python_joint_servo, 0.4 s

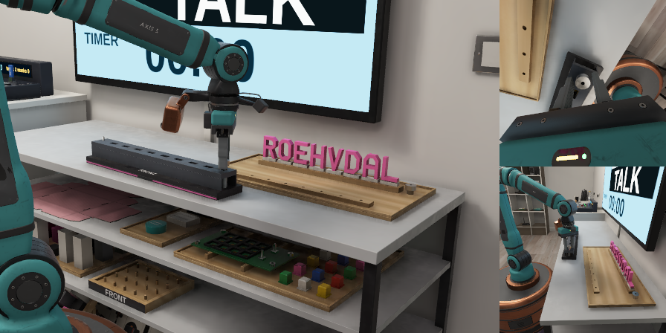R joints -3 -12 124 0 68 -150, 504 24 82, 0 0 -100, -45 -89 0, 34. Base. Camera 14 -1197 416, 40 88 -25, 91 -41 3
arm.servo_j([-0.055, -0.217, 2.171, -0.001, 1.183, -2.617])
arm.gripper.move(0.034)
base.move(0.000, 0.000, 0.000)

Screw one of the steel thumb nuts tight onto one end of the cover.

arm.servo_j([-0.054, -0.216, 2.171, -0.001, 1.183, -2.587])
arm.gripper.move(0.000)
